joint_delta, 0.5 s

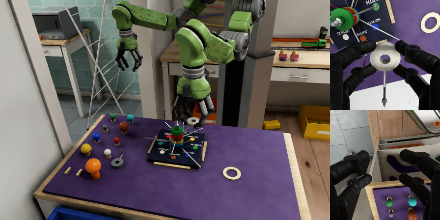R joints -4 -34 73 71 124 143 -8, 420 -173 953, 0 0 -100, -72 70 0, 39, tips 19 -28 147, 18 27 147, -18 28 147, -18 -28 147. L joints 32 -21 61 76 113 156 22, 392 394 967, 0 1 -100, -52 85 1, 23, tips 19 20 146, 18 -19 146, -18 -20 146, -18 20 146. Torso joints 793. Base. Camera 717 969 1408, -32 -79 -52, -91 41 -6

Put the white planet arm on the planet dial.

R500501500500501500500499t500500500i500500500m500500500r500500500 L362445500537533466410485t500496499i500508498m500507498r500491497 B500500500
